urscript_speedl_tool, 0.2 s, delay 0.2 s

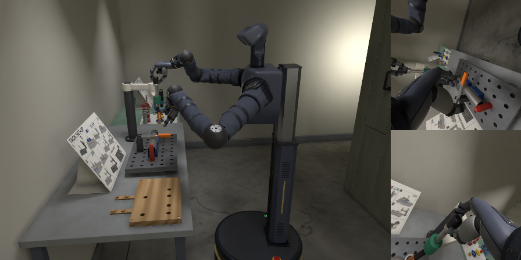R -227 271 1583, -44 88 17, -83 -47 31, 27, tips 14 26 124, 23 67 126, 4 68 125, -10 43 56, -22 42 50. L -148 443 1342, -48 87 14, -28 0 -96, 50, tips 15 -14 124, 23 -79 126, 6 -79 125, -10 -40 66, -21 -39 59. Base. Camera 1495, -1 34 94, 100 3 0

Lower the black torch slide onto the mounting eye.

speedl(in_tool([-0.065, -0.013, -0.008, 0.01, 0.09, -0.19]), a=5) # right
rq_move(223) # right
set_thumb([0.000, 0.000, 0.000]) # right
set_index([0.000, 0.000, 0.000]) # right
set_middle([0.000, 0.000, 0.000]) # right
set_ring([0.000, 0.000, 0.000]) # right
set_little([0.000, 0.000, 0.000]) # right
speedl(in_tool([0.000, 0.000, 0.000, 0.00, 0.00, 0.00]), a=5) # left
rq_move(120) # left
set_thumb([0.000, 0.000, 0.000]) # left
set_index([0.000, 0.000, 0.000]) # left
set_middle([0.000, 0.000, 0.000]) # left
set_ring([0.000, 0.000, 0.000]) # left
set_little([0.000, 0.000, 0.000]) # left
set_base([0.000, 0.000, 0.00])
